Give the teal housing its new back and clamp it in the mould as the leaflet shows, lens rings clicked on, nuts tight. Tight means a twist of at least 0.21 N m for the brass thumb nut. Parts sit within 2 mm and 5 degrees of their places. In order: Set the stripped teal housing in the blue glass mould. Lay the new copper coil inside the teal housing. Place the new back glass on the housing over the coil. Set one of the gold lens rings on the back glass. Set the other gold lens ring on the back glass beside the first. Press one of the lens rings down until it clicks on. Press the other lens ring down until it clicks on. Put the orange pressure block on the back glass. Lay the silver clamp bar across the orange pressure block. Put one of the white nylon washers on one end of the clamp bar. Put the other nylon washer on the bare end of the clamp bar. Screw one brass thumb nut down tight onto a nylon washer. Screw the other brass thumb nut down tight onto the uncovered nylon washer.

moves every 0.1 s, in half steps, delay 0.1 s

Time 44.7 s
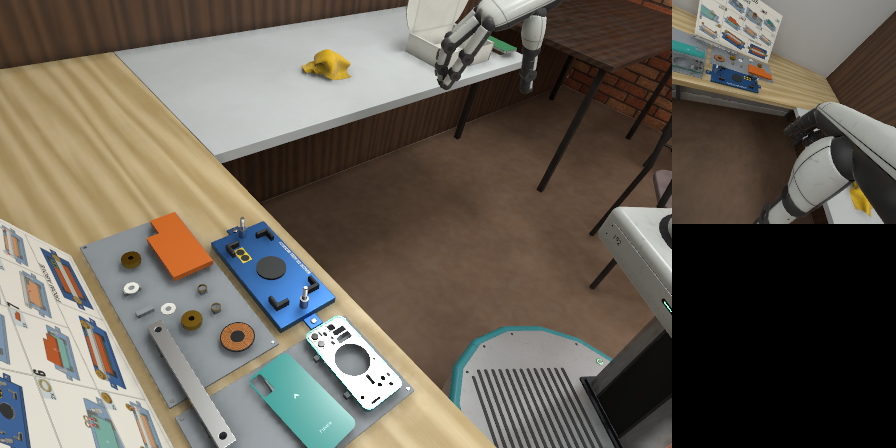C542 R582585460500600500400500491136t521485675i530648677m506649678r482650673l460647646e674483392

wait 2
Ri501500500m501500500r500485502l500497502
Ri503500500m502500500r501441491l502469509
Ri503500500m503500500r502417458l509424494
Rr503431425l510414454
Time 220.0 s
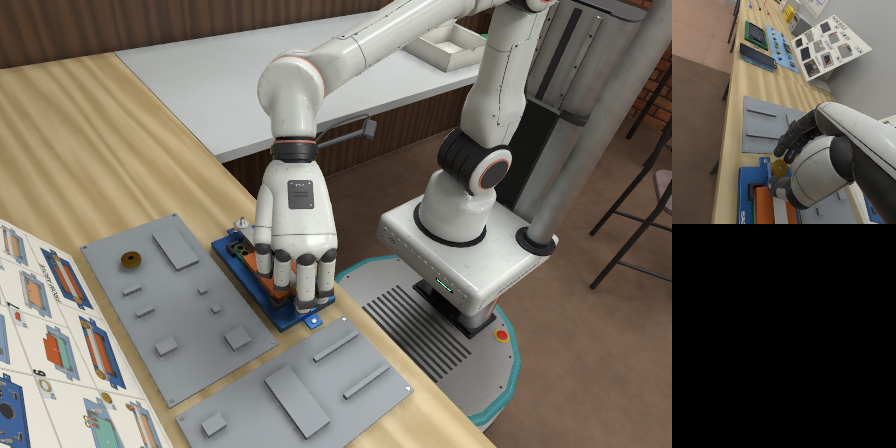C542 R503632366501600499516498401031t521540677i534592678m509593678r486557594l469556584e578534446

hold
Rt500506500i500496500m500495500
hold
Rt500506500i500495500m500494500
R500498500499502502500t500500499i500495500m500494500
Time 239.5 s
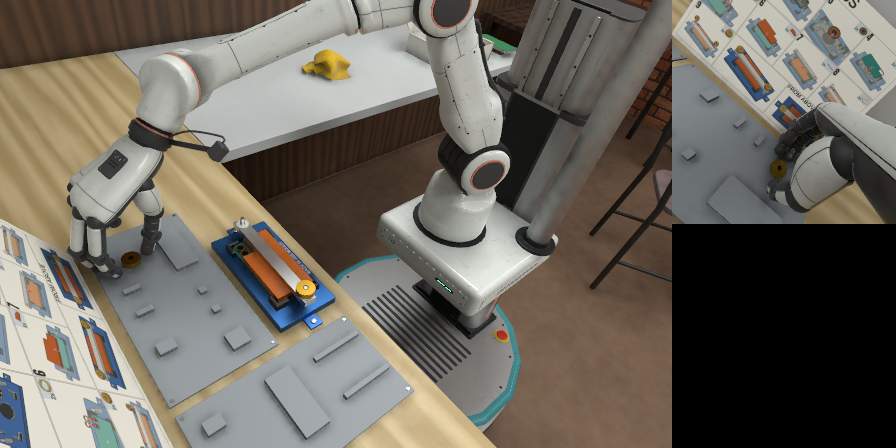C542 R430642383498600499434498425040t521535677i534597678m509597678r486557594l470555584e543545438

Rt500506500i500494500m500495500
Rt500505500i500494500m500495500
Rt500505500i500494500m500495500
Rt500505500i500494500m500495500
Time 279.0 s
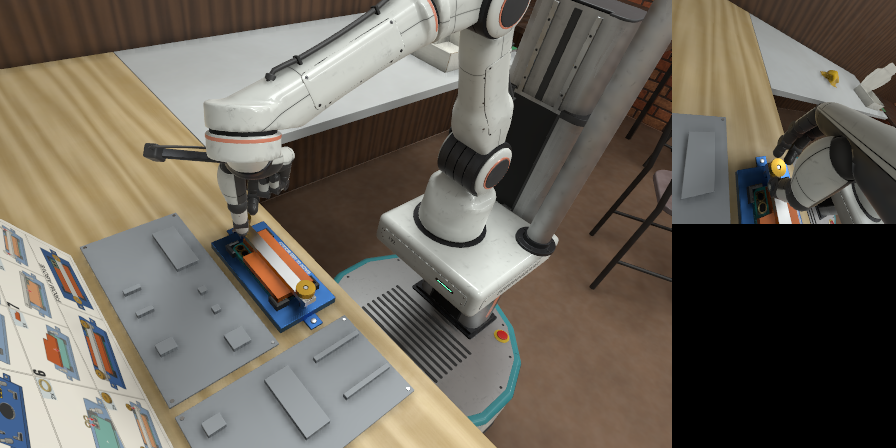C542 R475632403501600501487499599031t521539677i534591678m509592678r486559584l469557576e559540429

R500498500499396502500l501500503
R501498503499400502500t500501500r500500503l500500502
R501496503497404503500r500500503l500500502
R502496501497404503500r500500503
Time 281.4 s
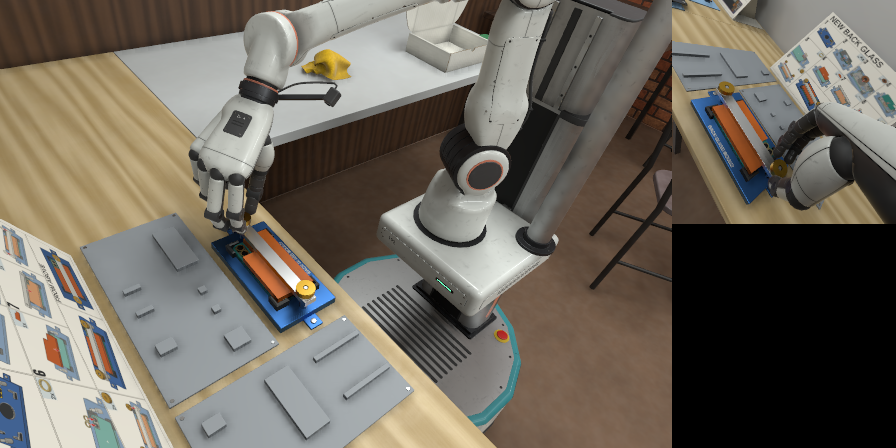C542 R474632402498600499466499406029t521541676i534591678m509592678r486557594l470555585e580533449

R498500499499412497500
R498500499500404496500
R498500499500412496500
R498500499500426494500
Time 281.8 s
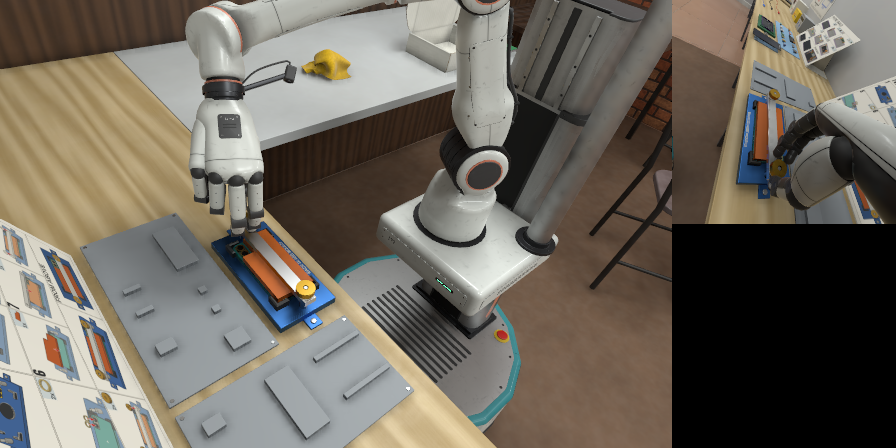C542 R474632402498600498533499405030t521541677i534591678m509592678r486557594l470555585e559537447

R500500500502454494500
hold
hold
hold
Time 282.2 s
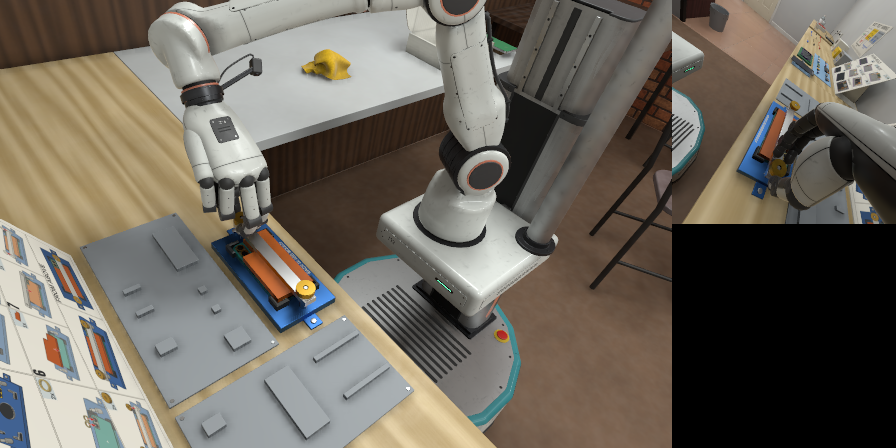C542 R474632402500600498558499418030t521541677i534591678m509592678r486557594l470555585e548542444

Rt500501500i499498500m500499500
R502498501500502500500t500505500i499495500m500495500
R502498501500504500500i500495500
R502498501500508500500t500499500i500495500m500495500
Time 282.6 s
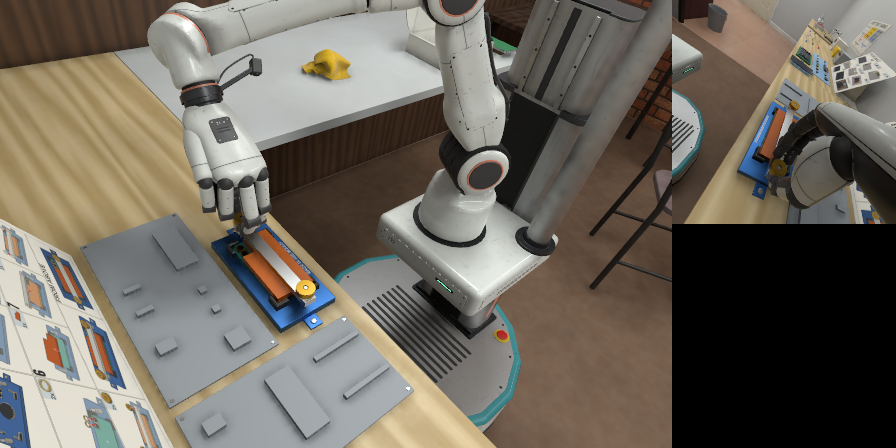C542 R474632402501600499557499418025t521542677i533588678m509589678r486557594l470555585e548542444

R502500501500526500500t500499500i500499500m500495500
R502500501500548500500m500495500
R502498501499572502500t501502500i500498500m501500500
R503496503499592502500t501509498i499495498m500498498r500500499l500500499
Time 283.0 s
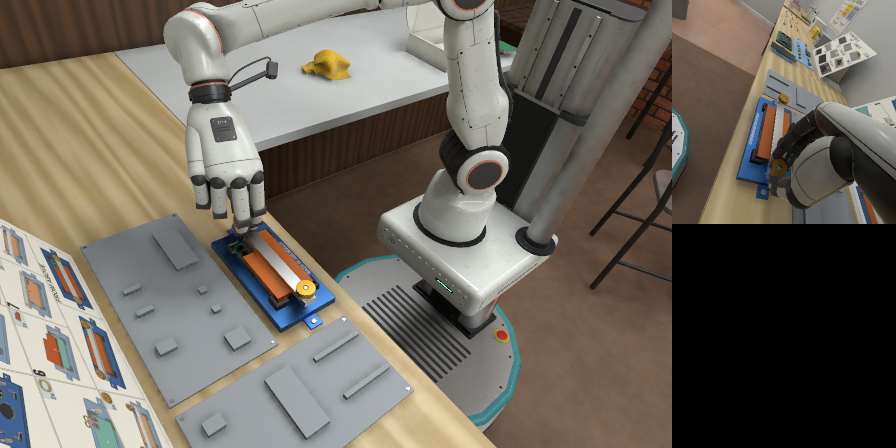C542 R474632402502600499533499406024t521541677i534587678m509585678r486557594l470555585e552540445

R503496503499596504500t502516496i499491497m500495497r500500496l500500496
R503496503499588504500t502520494i498490497m499491496l501501496
R503496503500580504500r500500496l501501496
R502496501500568504500t503518495i498490497m499490496r500500496l501501496
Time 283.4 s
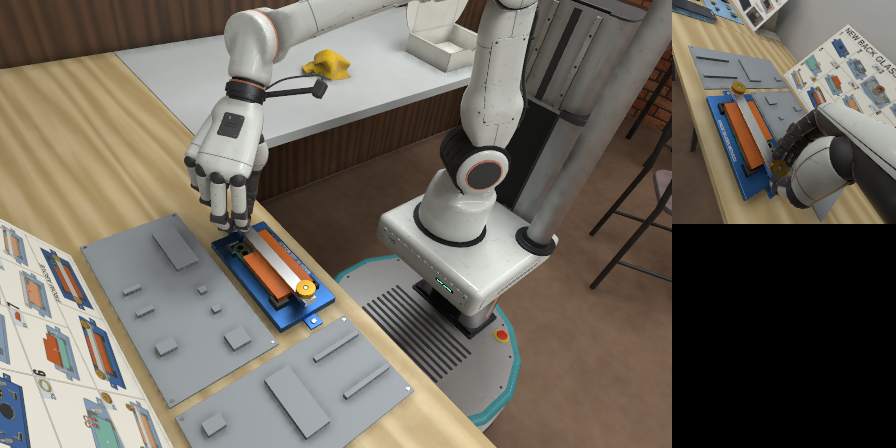C542 R474632403502600498467499406020t520544676i534585678m509585677r486557590l470556581e572534448

R502494501500556506500r500500496
R502494501500550504500r500501496l500501497
R501496503503548503500r500501496l500501497
R501496503503546503500
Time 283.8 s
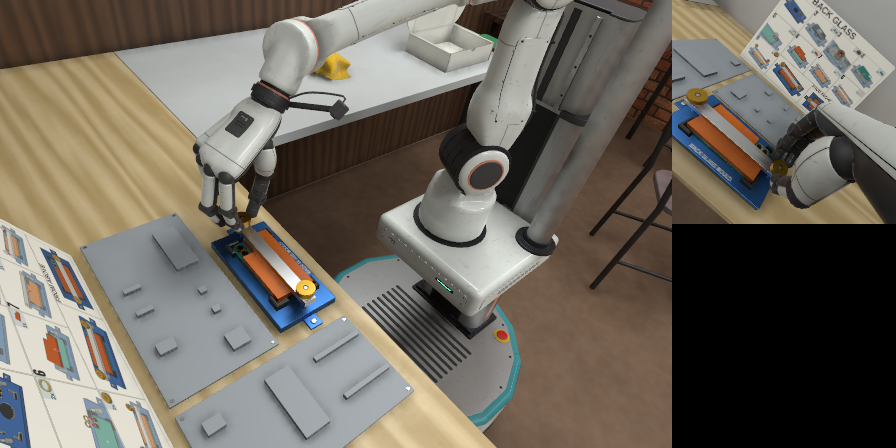C542 R474632403500600498431499428020t520544676i534585678m508585678r486557585l470557577e586533450

R501496503501542503500r499501496l500501497
R501496503501536503500
R501496503501536503500
R502496501501536503500r500502498l500501499
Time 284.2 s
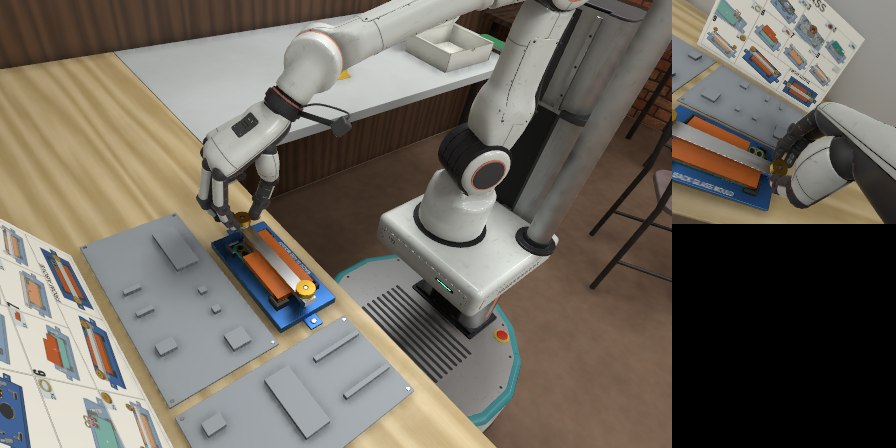C542 R474632403500600499412499452020t521544676i534585678m508585677r486558581l469558573e593533452

R502496501502536501500
R502496501502536501500
R502496501502536501500
R502496501502538501500
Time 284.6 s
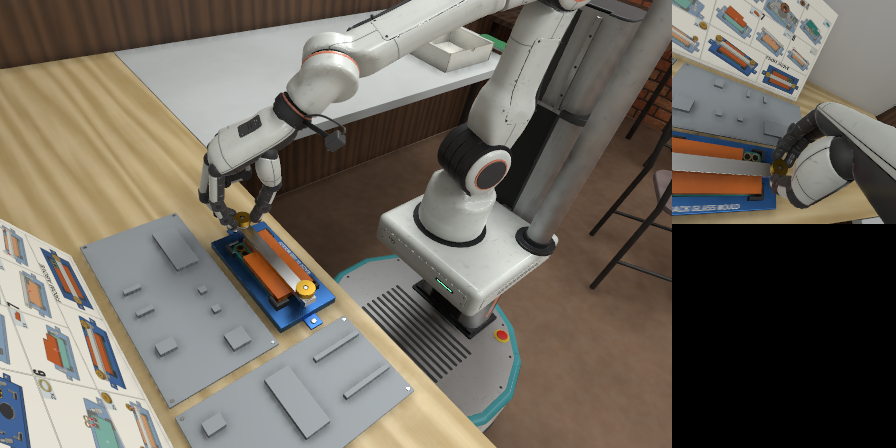C542 R474632403499600499402499478020t521544676i534585678m508585678r486560580l469559572e595534454

R502496501502540501500
R502496501502540501500
R502496501503540499500
R502496501503548499500
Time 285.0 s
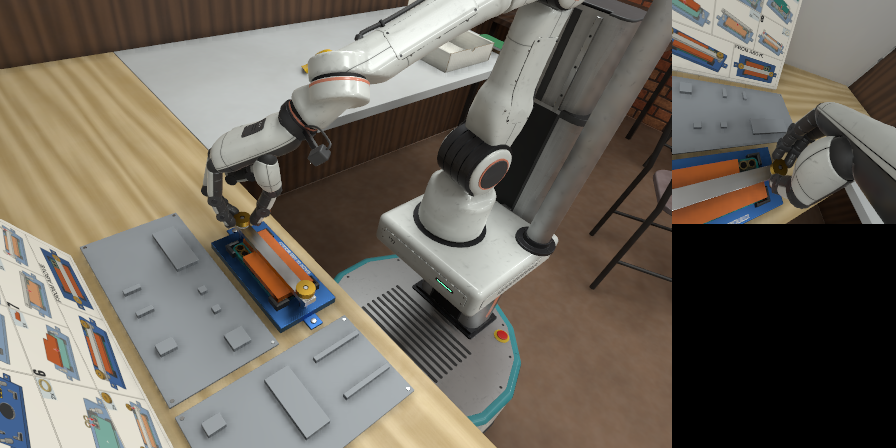C542 R474632403498600499400498504020t521544676i534585678m508585678r486560580l469559572e593533454

R502496501503566499500
R502496501503582499500
R504496500503590499500
R504496500503596499500i498489496m500492497r499502499
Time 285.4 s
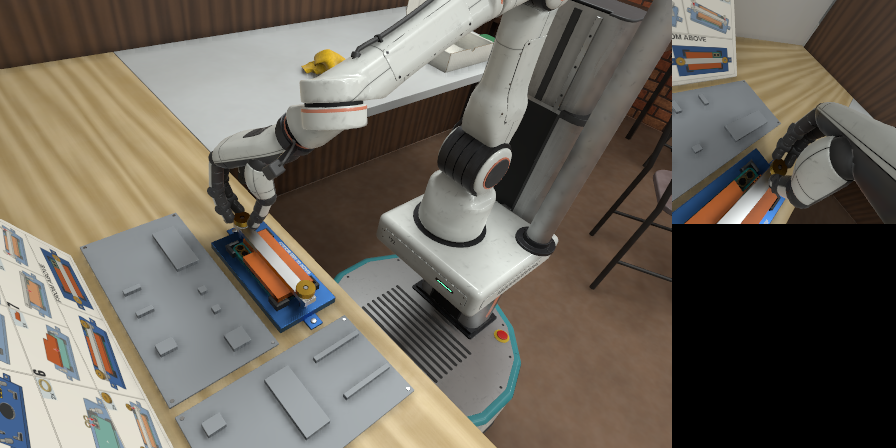C542 R474632403498600500418499557020t521544676i534586678m508585677r486560580l469559572e584533449

R503496499503600499500
R503496499501604496500
R504496500501608496500
R504496500500612496500
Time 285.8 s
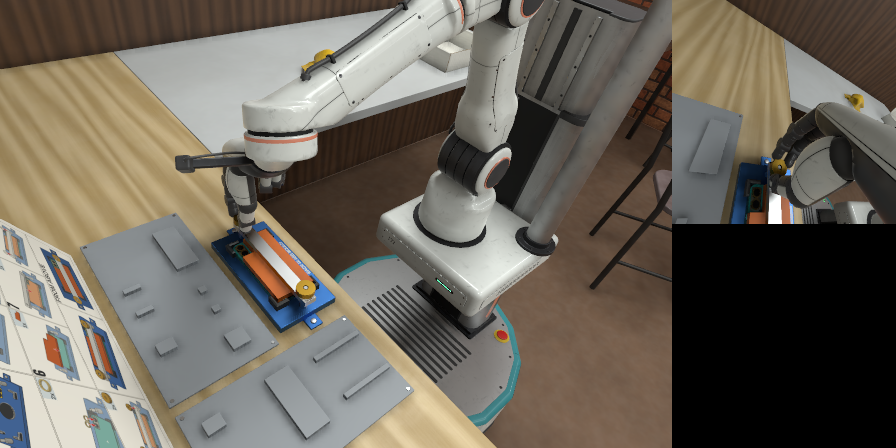C542 R474632403498600501481499598020t521544676i534585678m509584678r485561579l469559572e566537434

R504496500500612496500
R502496501499612497500
R502498501499614497500
R502498501497612497500
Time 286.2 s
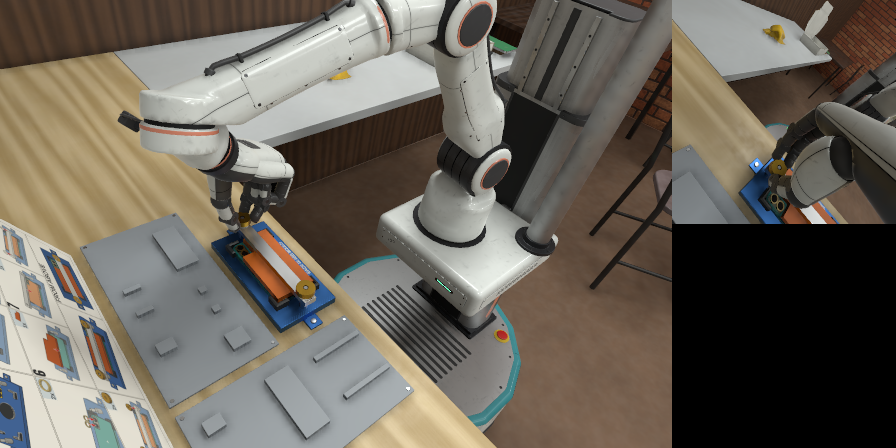C542 R474632402499600502552499585020t522543677i534585678m509584678r485561579l469559572e547546425

R502498501497602497500
R501496503496582499500
R502496501498556499500
R502496501498526499500
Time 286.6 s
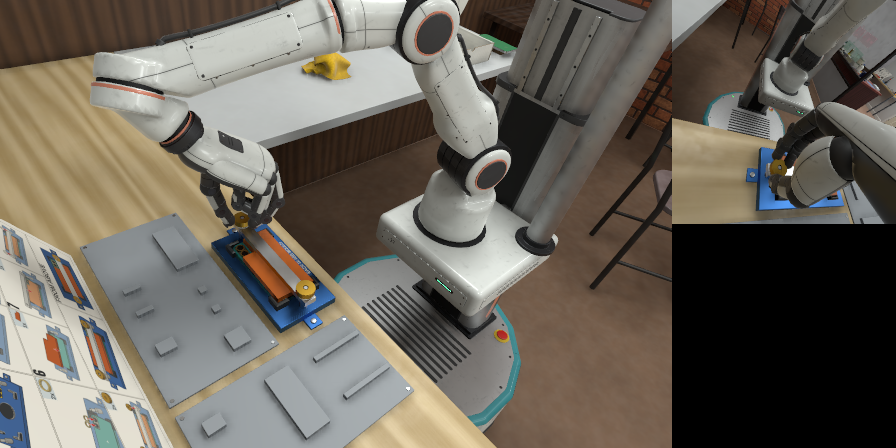C542 R474632402502600501598498521019t521544676i534585678m509584678r485561579l469559572e536552428

hold
hold
R503496503497498501500t502515496i498491497m500494497
R503496503497492501500t501506499i499497499m500498499
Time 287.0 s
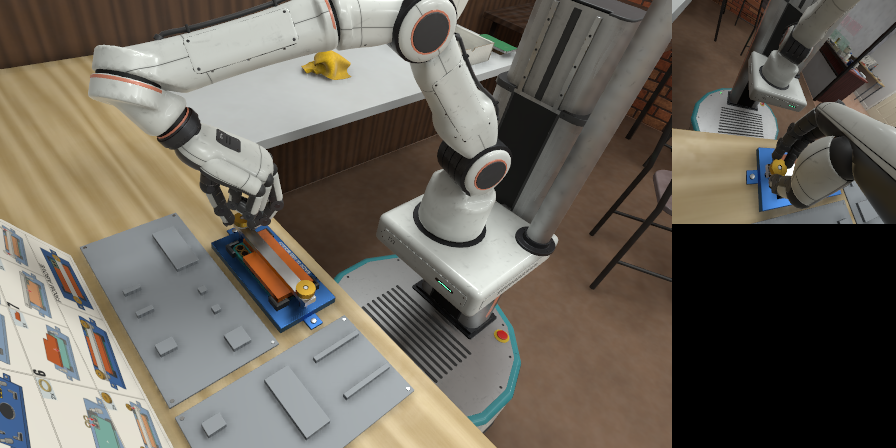C542 R474632402502600500599498515019t521544676i534585678m509584678r485561579l469559572e535552430

R503496503500472500500t500499500i500501500m500501500
R503496503500448500500t500499500i500501500m500501500
R504498501502420501500t500499500i500502500m500502500
R504498501502400501500t500499500i500502500m500502500
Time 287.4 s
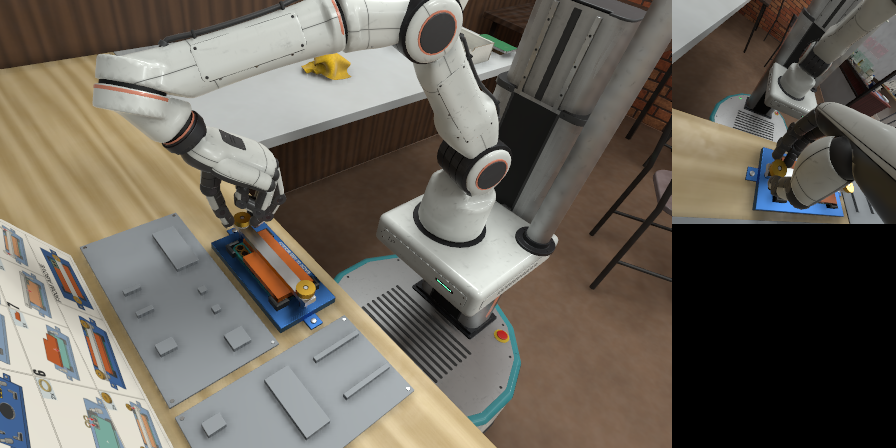C542 R474632403502600499591499542024t521541677i534586678m509586678r485561579l469559572e537551428

R503496499502390501500t499497499i500504500m500504500
R503496499502386501500
R503498499502388501500
R500498500501388503500t500501500i500503500m500503500r500498506l501497504
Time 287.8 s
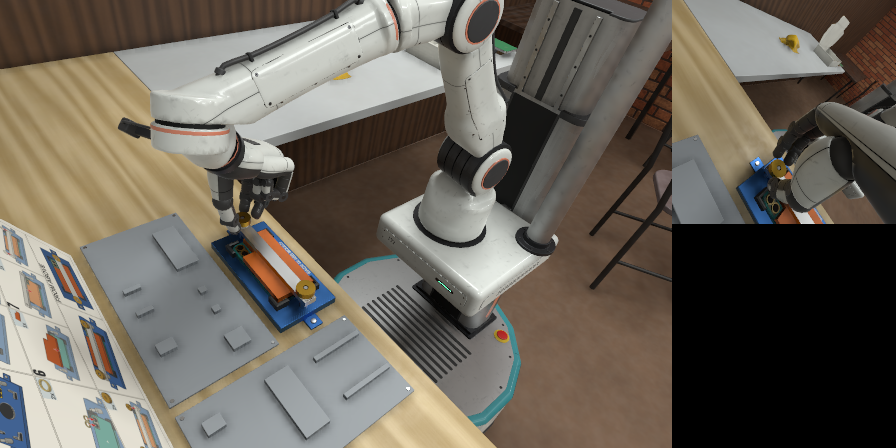C542 R474632403501600500530499595031t521538676i534590678m509590678r485561579l469559572e549545425

R500498500501390503500t501503500r500498505l500498504
R502496501501392503500r501497509l500498508
R502498501499394502500m500501500r501500506
R502498501499396502500i499500500r500501505l501500503
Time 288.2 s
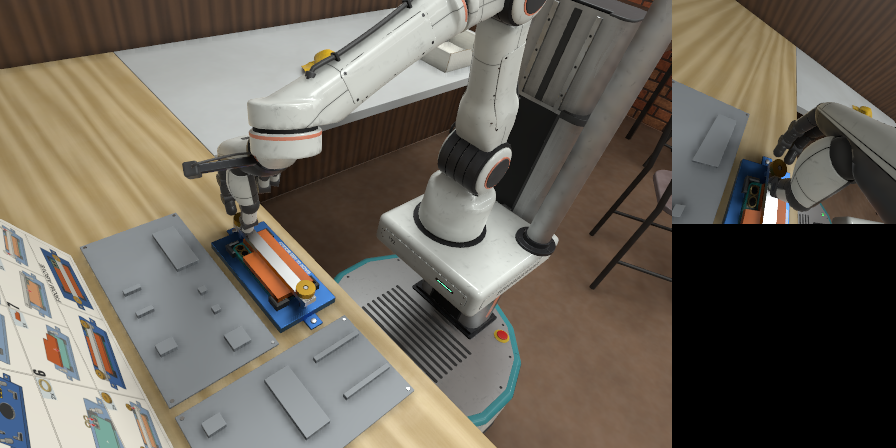C542 R474632403501600502460499591031t521540676i534593678m509592678r486559585l468557577e568536435

R502498501497398503500r499500503l501500502
R502498501497402503500l501500502
R502496501497414503500r500499502
R502496501497436503500r500499502l501500502
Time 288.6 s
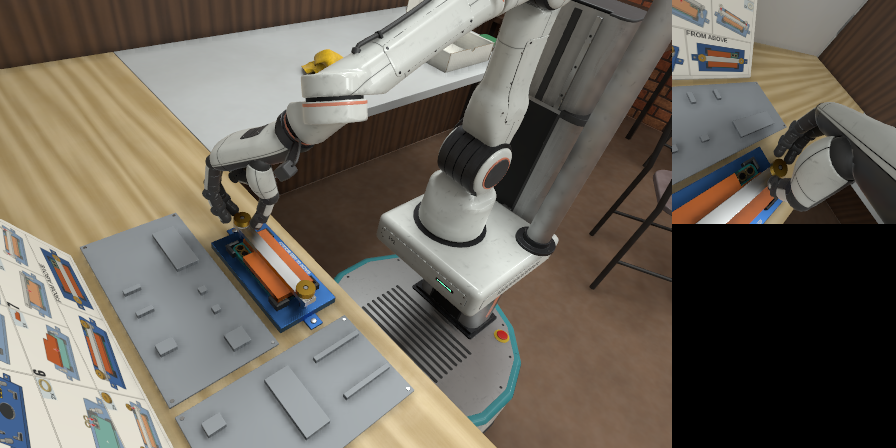C542 R474632403500600502407499537031t521540676i533593678m509592678r485559591l469556582e586533450

R502498501497452503500
R500500500497458501500r500499502l500499501
R499498502497458501500l500499501
R499498502496458500500
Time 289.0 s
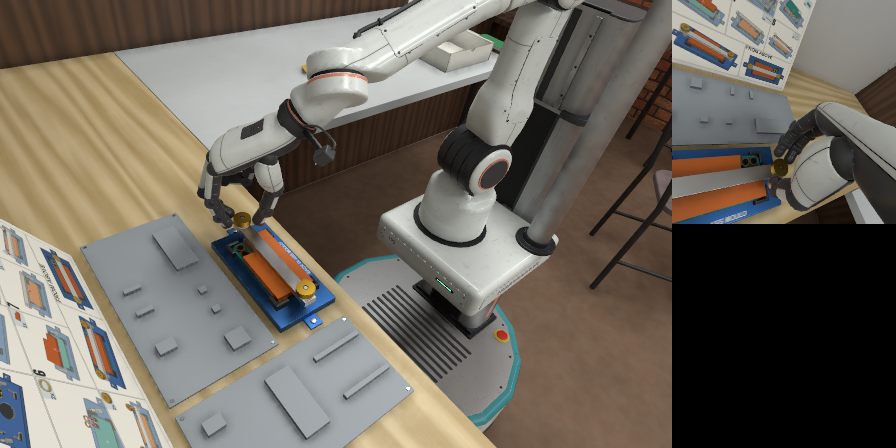C542 R474632402499600501400499496031t521540676i533593678m509593678r486557593l470556584e593533454

R499498502496462500500
R499498502497466501500
R499498502497466501500
R499498502497466501500
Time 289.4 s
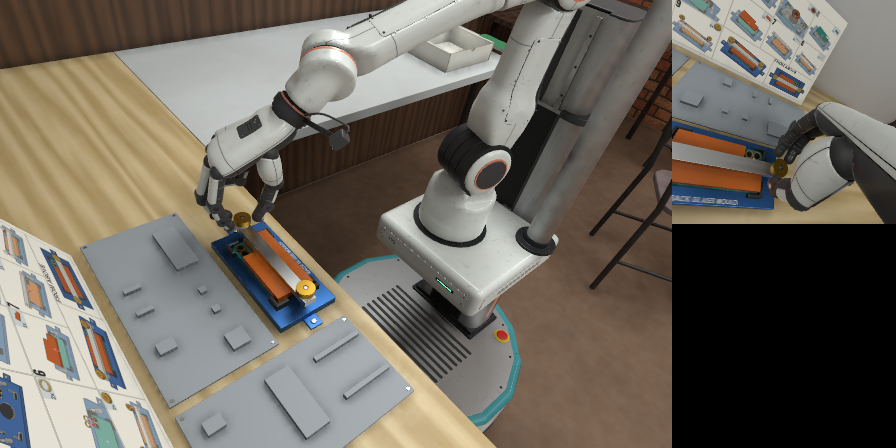C542 R474632402499600501407499464031t521540676i533593678m509593678r486557594l469555585e595534454

R499498502498466499500
R500500500498464499500
R500500500496460499500
R499500502496456499500
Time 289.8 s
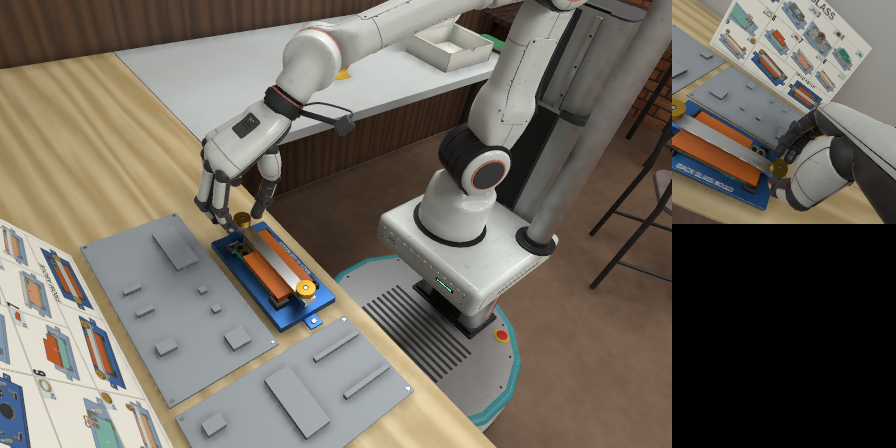C542 R474632402498600500420499440031t521540676i533593678m509593678r486557594l469555585e593533452

R497498501496456499500
R498498499498456499500
R500500500498452499500
R502500501499440497500
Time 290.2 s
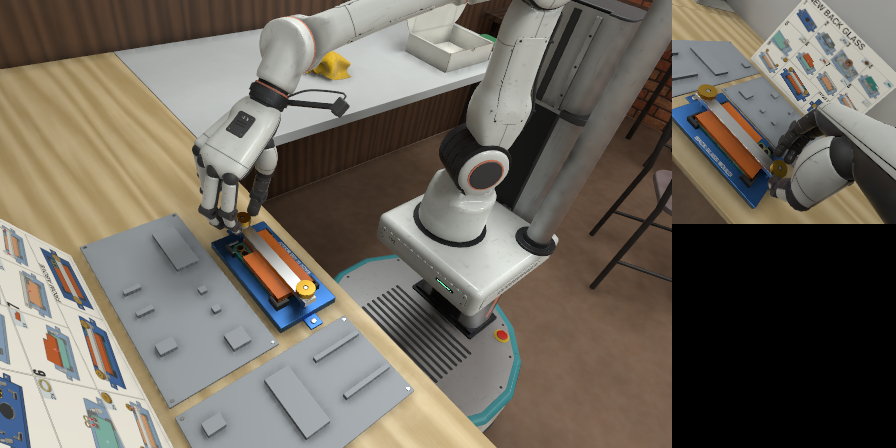C542 R474632402498600499446498416031t521540676i533593678m509593678r486557594l469555585e586533450

R499500502499428497500
R497500501499422497500
R499502502500430496500
R500502500500444496500
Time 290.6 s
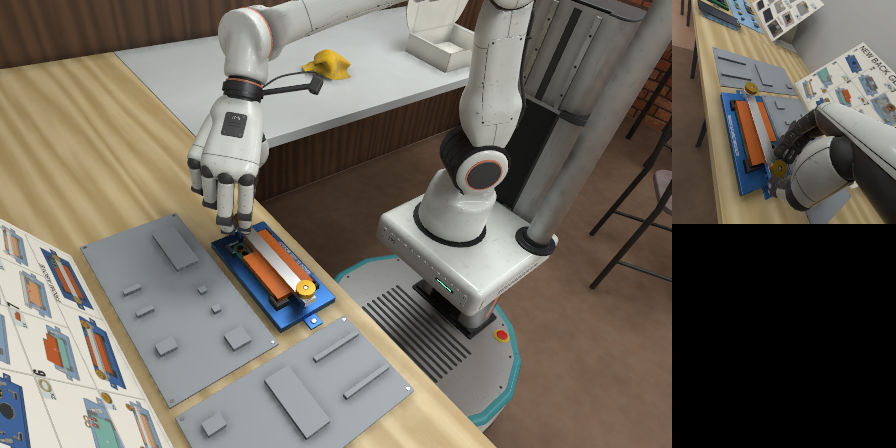C542 R474632402498600498496498400031t521540676i533593678m509593678r486557594l469555585e570534448

R500500500500470496500
hold
hold
hold
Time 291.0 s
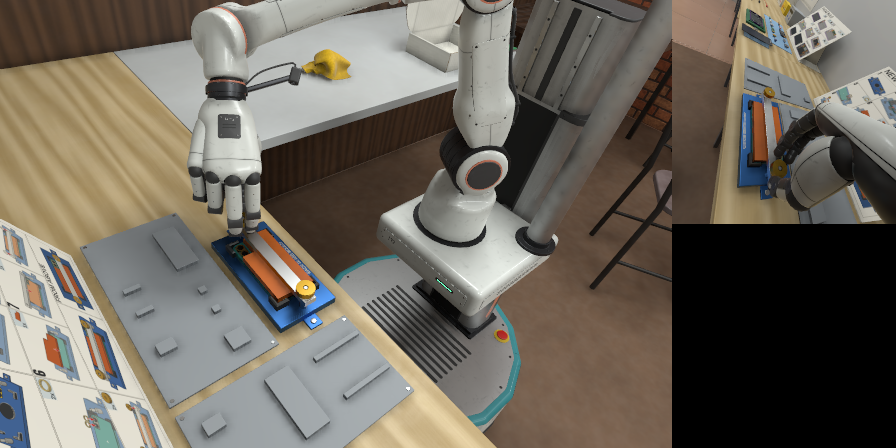C542 R474632402500600498516498401031t521540676i533593678m509593678r486557594l469555585e561537447

Rt500502500i500496500m500496500
R500500500t500504500i500495500m500495500
R500500500500502500500i500495500m500495500
Rt500498500i500495500m500495500
R503498499500502500500i500495500m500495500
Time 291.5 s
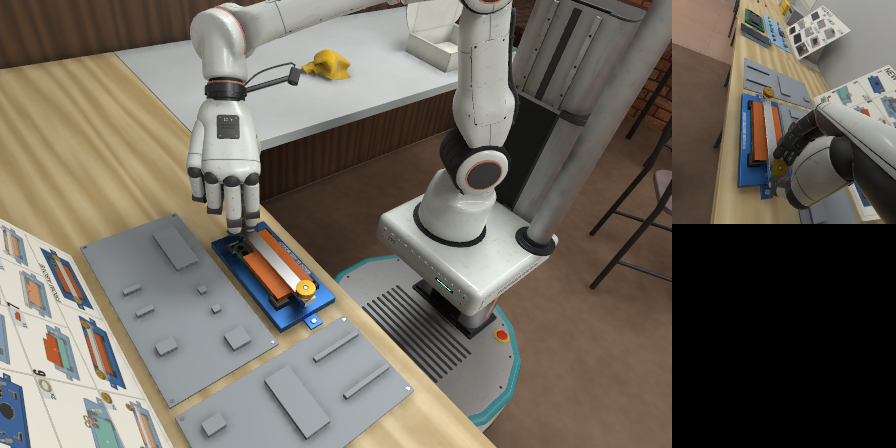C542 R474632402500600498515498401025t522542676i533589678m509588678r486557594l469555585e561537447

R502500501500504500500i500495500m501500500
R501500503500514500500t501510498i499497498m500497498r500500498l501500499
R501498503500530500500t501520495i499493497m500492496r500500496l501501496
R502498501500550500500t502527492i498489495m499488494r500500496
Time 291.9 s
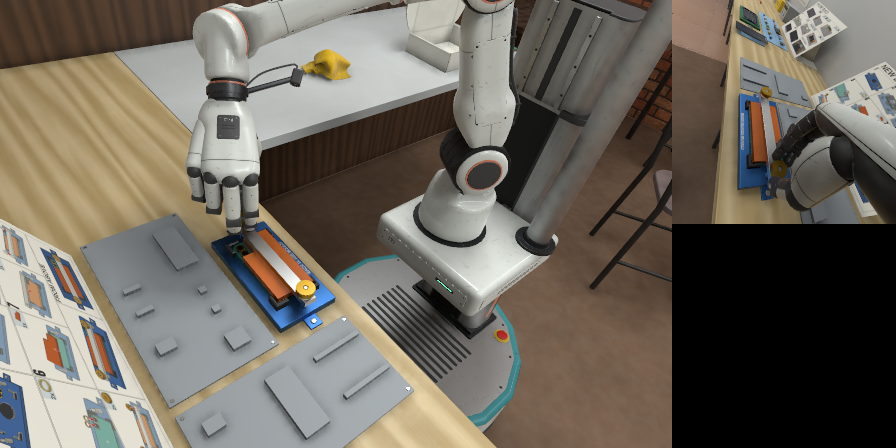C542 R474632402501600498512498401024t521540676i534585679m509586678r486557594l469555585e562536447

R502498501499568502500t502522494i498489497m499489496r500500496l501501496
R502498501501576503500t502524493i498489496m499489495r500500496l501501496
R502496501501576503500r500501496
R502496501500566504500r500501496l500501497
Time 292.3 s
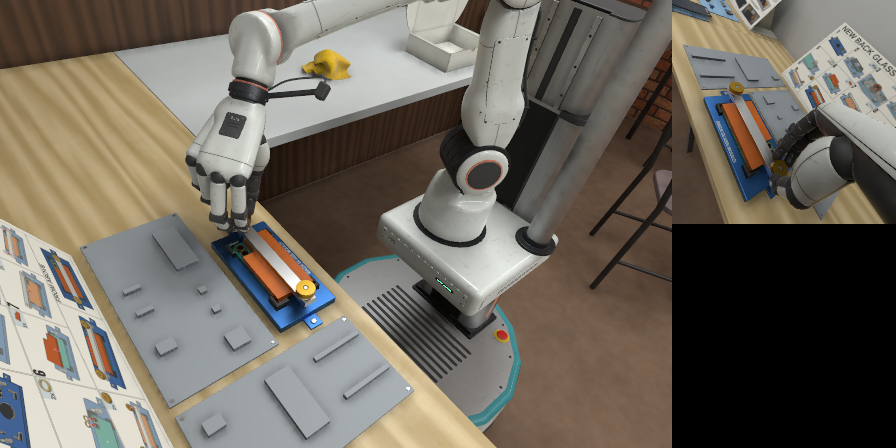C542 R474632402501600499464499407020t521544676i533585678m509585677r486557588l470557579e576534449

R502498501500558504500r500501496l500501497
R502498501501552503500
R502498501501546503500t503523493m500488495r500501496l500501497
R502498501501540503500
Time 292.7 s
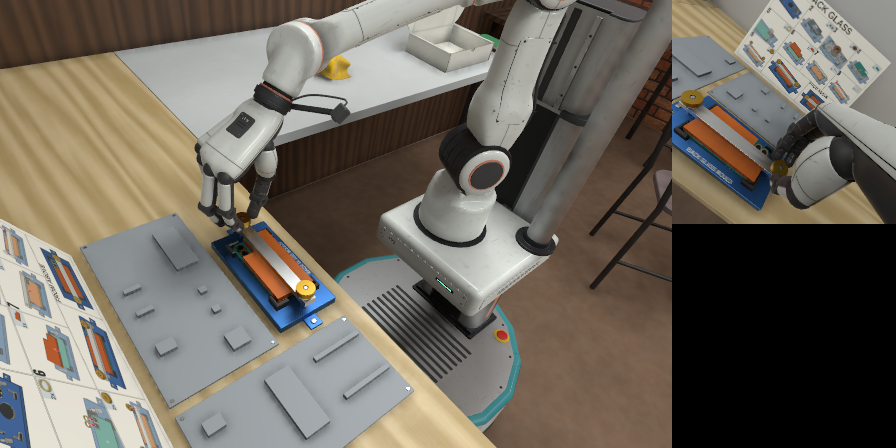C542 R474632402500600499427499432019t521544676i534584677m509586677r486558583l470558575e589533451

R502496501501536503500
R502498501501536503500r499502498l500501499
R502498501501536503500
R502496501502536501500
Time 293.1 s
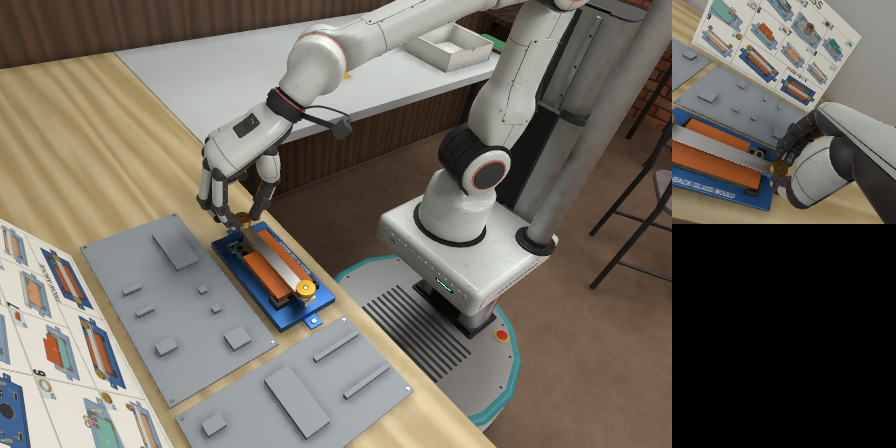C542 R474632402499600499410499455020t520544676i534584677m509586678r486559580l469559573e594534453

R502498501502536501500
R500498500502536501500
R502498501502538501500t506523493m499486494r500501499
R501498503502546501500
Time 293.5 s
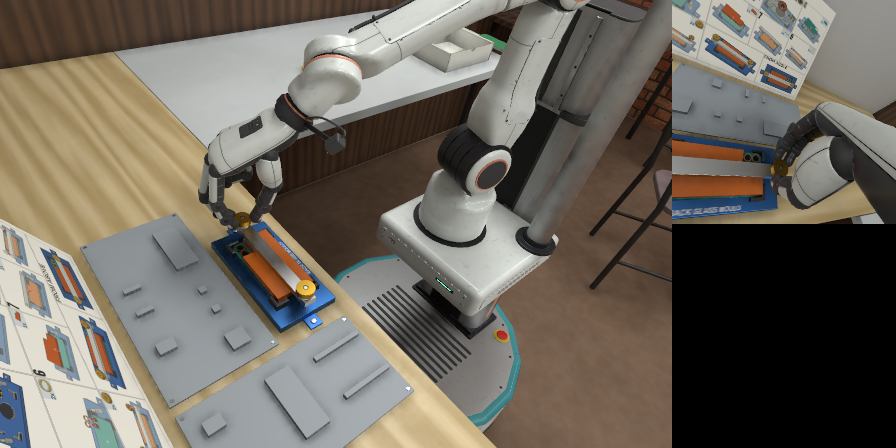C542 R474632402499600499403498477020t519544676i534584677m509587678r486560580l469560572e595534454

R501498503502550501500
R499496502503554499500t508523493
R499496502503566499500t508520494i497491497m499487494
R501496503502576501500t508517495i497492497m499488495
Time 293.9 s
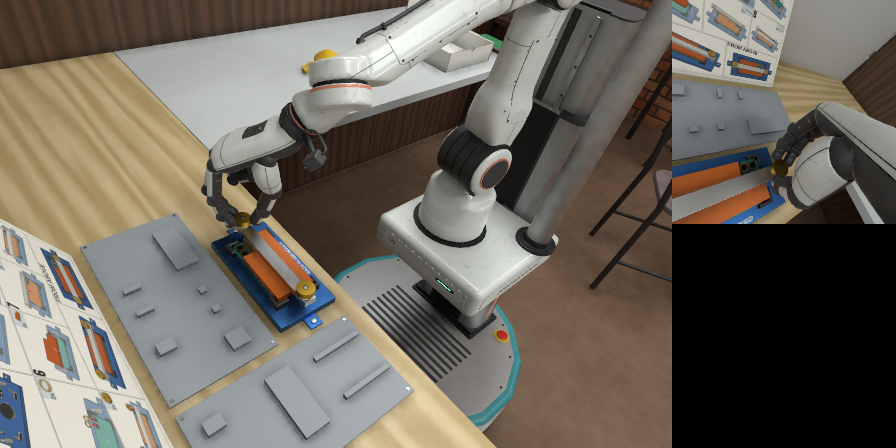C542 R474632402498600500401498516019t518545676i534584677m509587678r486561579l469560572e591533453

R502498501502578501500t508520494i497490497m499488495
R502498501501578498500t508521494m499487495
R502498501501578496500t509516496i498492498m499489496
R502500501501578496500t510518495i498490497m499488495
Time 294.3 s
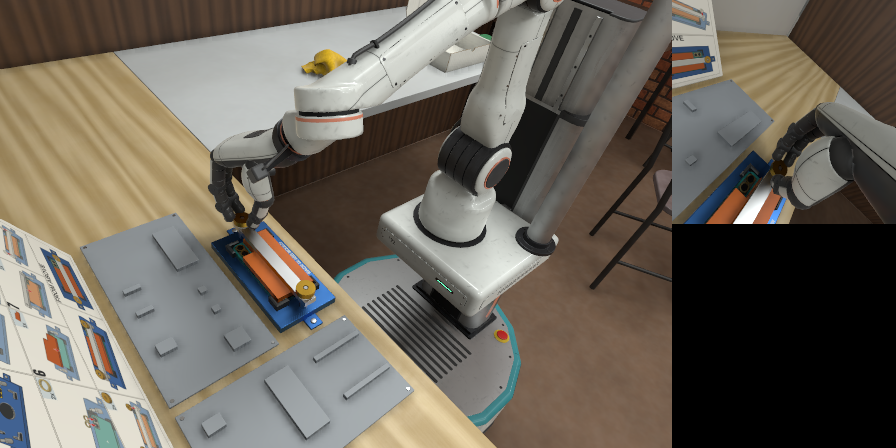C542 R474632402497600500426498567020t517545676i534585678m509586678r486561579l469560572e579533445

R501500498501578498500t512522493i498487495
R502502501501578496500t509523492m500488494
R502502501501578496500t509523493
R504504501500580496500m500489495
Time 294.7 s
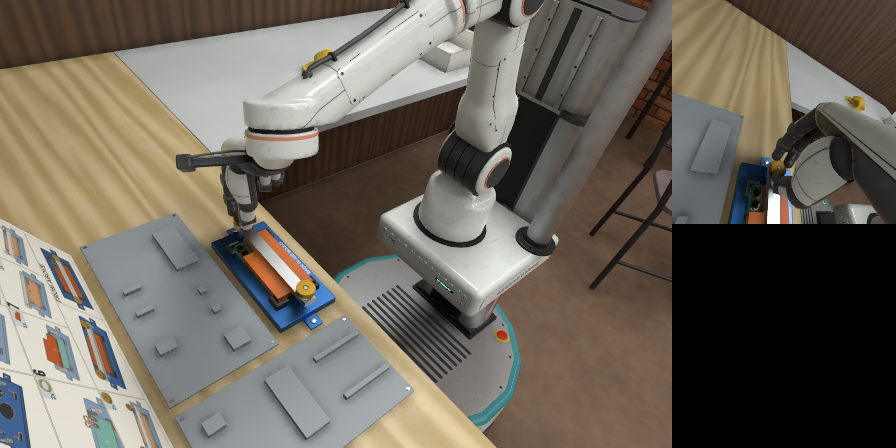C542 R474631402498600501469498595018t519545676i535585678m508585677r486561579l469560572e565537433

R502510501500578496500t501514496i498494498m499492497r500501500
R502512501500568496500
R504512501500540496500t502512496i498496499m499491496l501499500
hold
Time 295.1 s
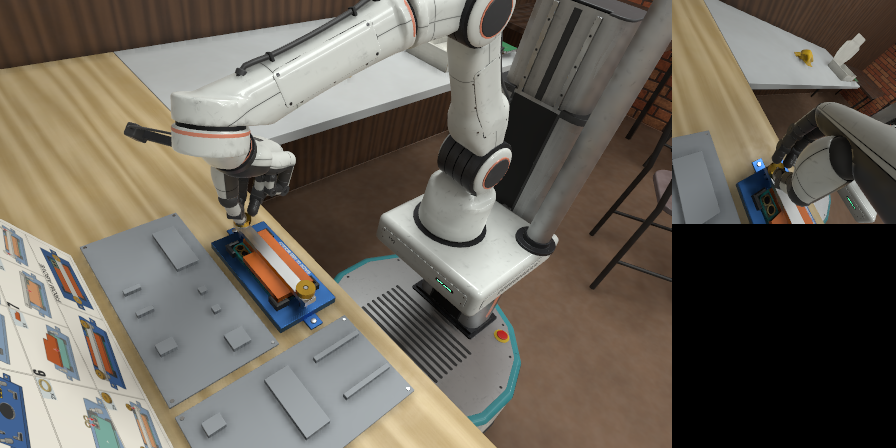C542 R474630403499600502531498595006t519554673i533579675m509584677r486561579l469560572e551543426

Rt506513496i499496499m500490496
hold
R507510498t506512496i499497499m500491496
R507504498t505503499i499504501m500498498r500498503l501499502
R507498498t504490502i501513502m500508500r500498505l501498504
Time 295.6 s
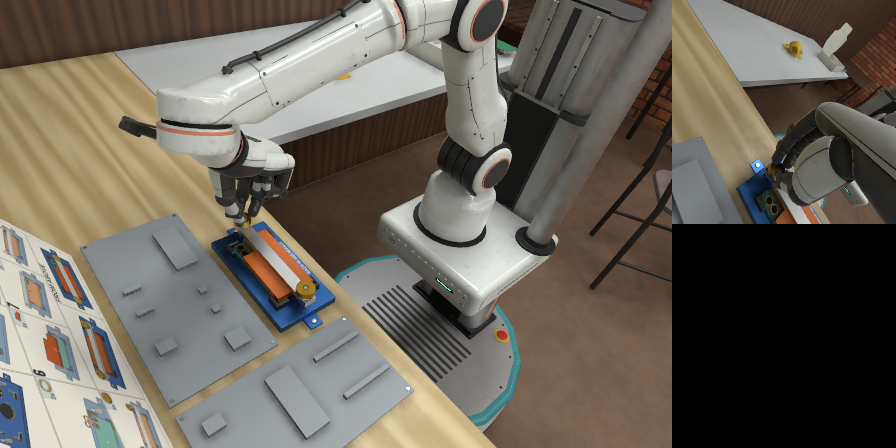C542 R474630403499600502536498593006t518554673i533578675m509584677r486561580l469559572e550544425

R507496498t503483503i502518503m500514501r500497512l500498508
R504496501498496499500t500482503i501516502l500498506
R501492503498494499500t499488502i500507501r500499507
R501488503498488499500t500496500r500500503l501500502
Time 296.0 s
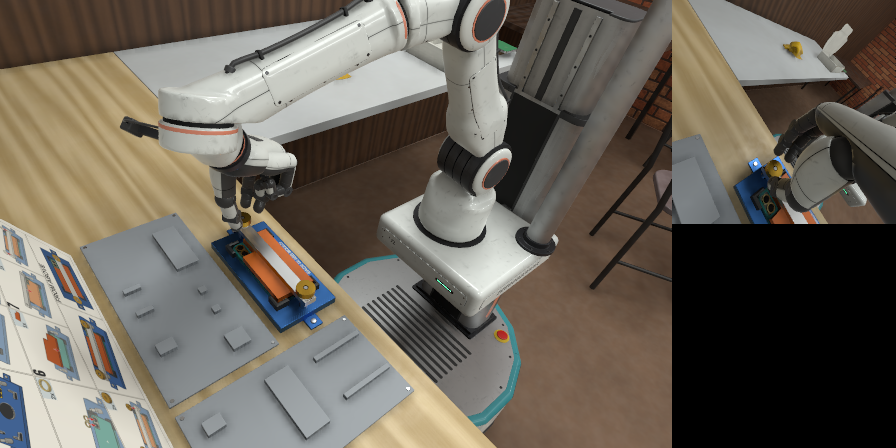C542 R475630402500600502536498593035t522539676i534595678m509596678r486558590l469556580e551544426

R499484502500472500500l501500502
R502484501500454500500t500501500l500500502
R502484501500434500500l500500502
R501486503500420500500l500500502
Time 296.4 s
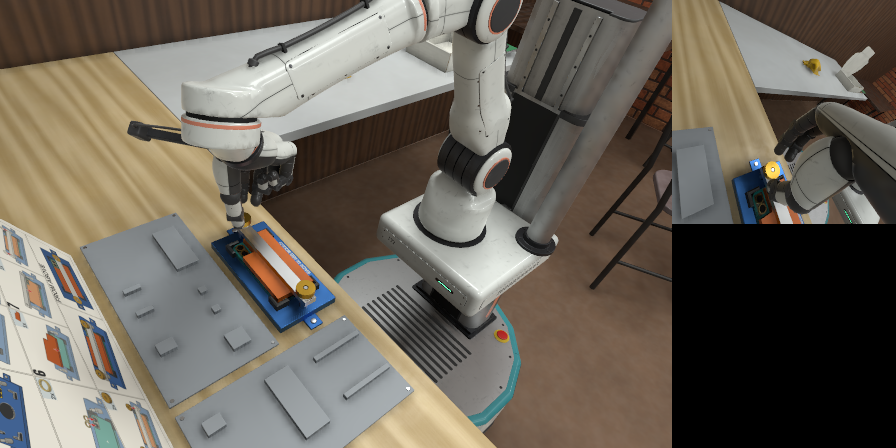C542 R475627402501600501509499600040t521536676i534597678m509597678r486558593l469556583e555541428

R501486503499412502500
R501486503499404502500
R501486503499400502500
R501486503499408502500
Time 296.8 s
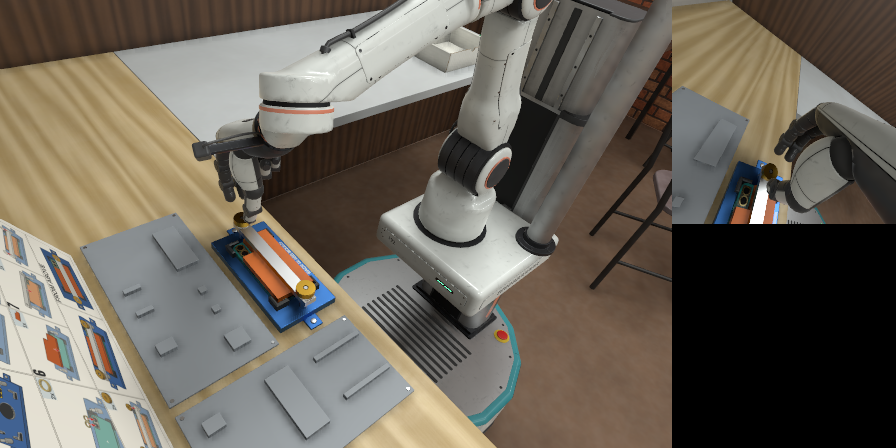C542 R474624403500600502444499583040t521536677i534597678m509597678r486558593l469556584e572535438

R501490503499444504500
hold
hold
hold
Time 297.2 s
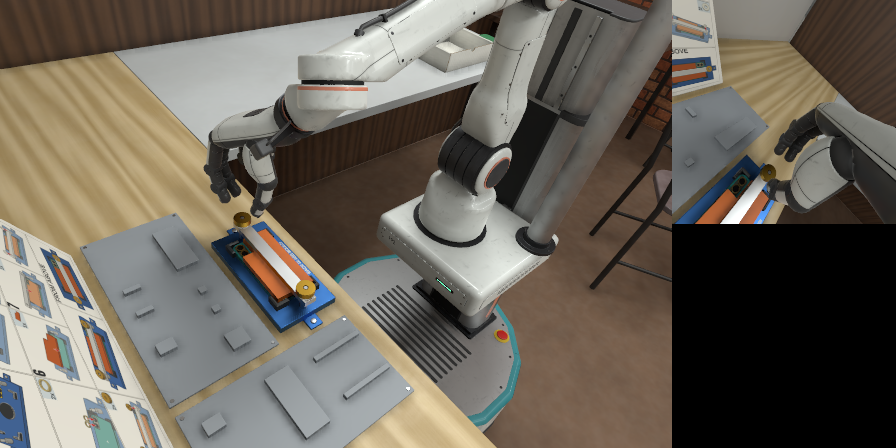C542 R474623403499600501419498559040t521536677i534597678m509597678r486558593l469556584e583533448

hold
R500500500500500500500
R499500502
hold
R499500502
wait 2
R501480503t500497500i500503500m500503500
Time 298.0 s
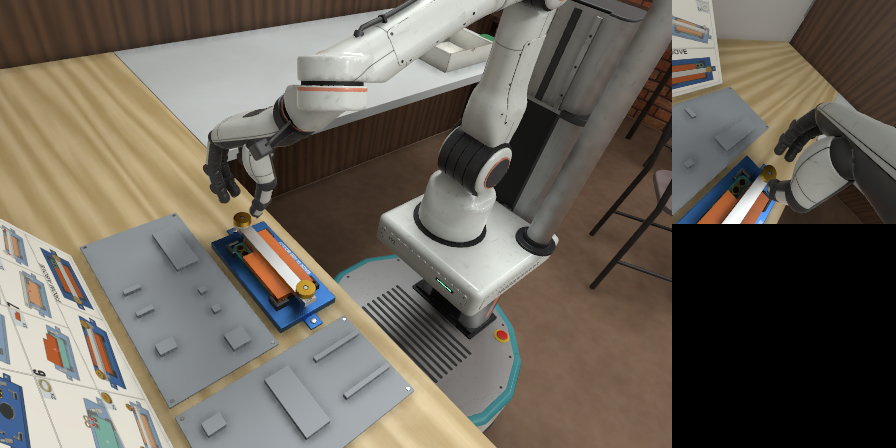C542 R474623403498600501419498559040t521536677i534597678m509597678r486558593l469556584e583533448

R501460503500498500500t500491500i500509500m500508500
R507446503500490500500t500486500i500514500m500513500
R516446504499482497500t500483500i500516500m500516500
R521452506499474497500t500483500i500516500m500517500
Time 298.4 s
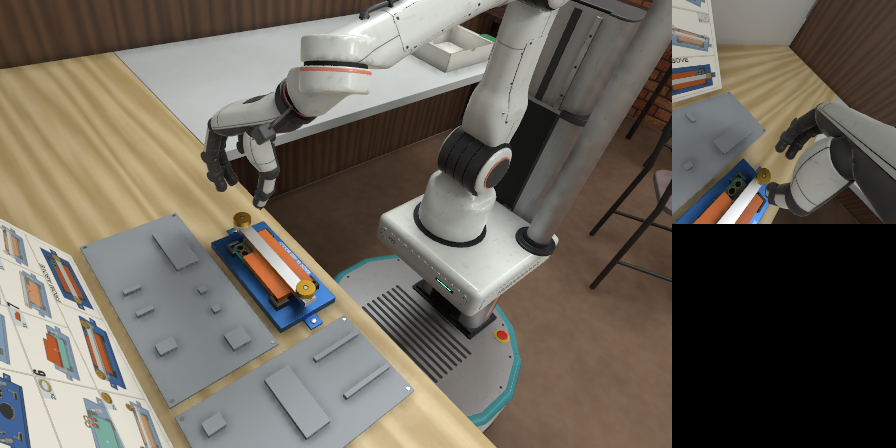C542 R475616403498600501418498557056t521528677i534606678m509605678r486558593l469556584e586533450

R524464505500470500500
R526474506500468500500
R526476506498468499500
R523476507498468499500
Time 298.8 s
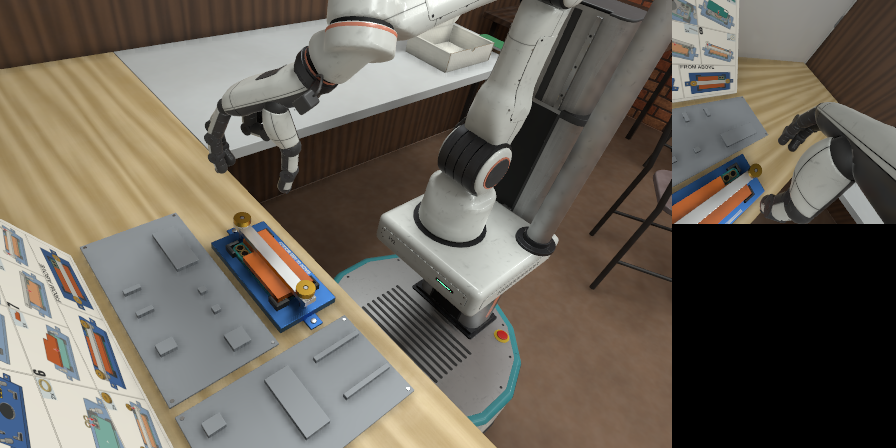C542 R480608404499600501407499537089t521511677i534621678m509622678r486558593l469556584e595534457

R523474507499468497500
R523478507499472497500
R519482505498476499500
R516484504500480500500
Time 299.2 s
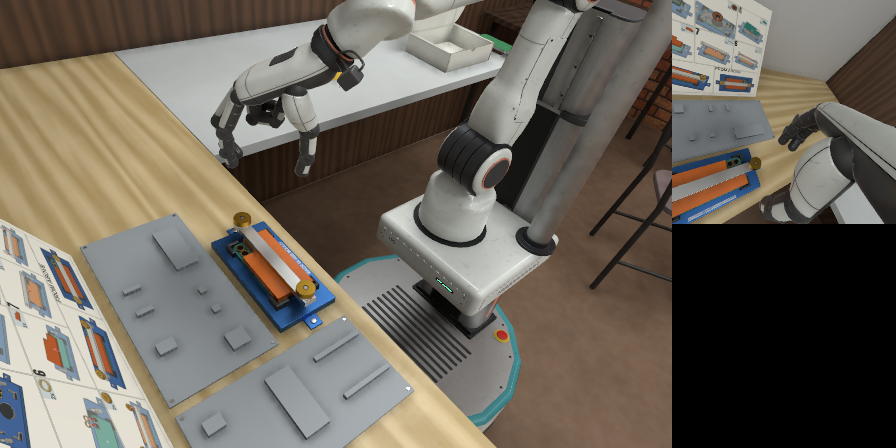C542 R484604405500600501401500517089t521511677i534622678m509622678r486558593l469556584e604536462

R514486503500484500500
R507492503498490499500
hold
hold
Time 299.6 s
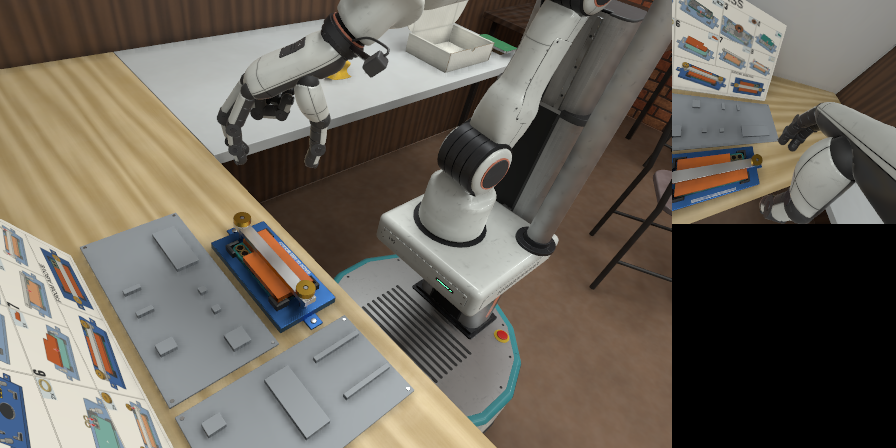C542 R487601406500600500400500502089t521511677i534622678m509622678r486558593l469556584e609537464

hold
hold
hold
hold
